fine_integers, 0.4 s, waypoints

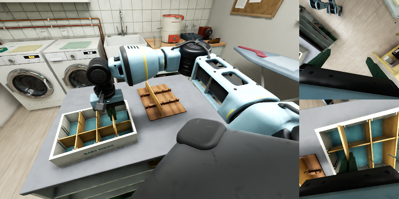R 514 -182 94, -3 2 -100, 44 90 1, 3. L 356 384 291, 0 0 -100, 0 100 0, 110. Base. Head -46 41. Camera 183 -61 468, 52 -55 -65, -72 -69 0
51444,-18244,9412,-7007,-30234,-254,290,35604,38442,29128,6,31410,7,11000,0,0,0,-8052,7134

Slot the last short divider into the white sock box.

51323,-18189,7616,-7083,-30566,-73,0,35630,38450,29115,6,31413,6,11000,-2,5,1,-8052,7134
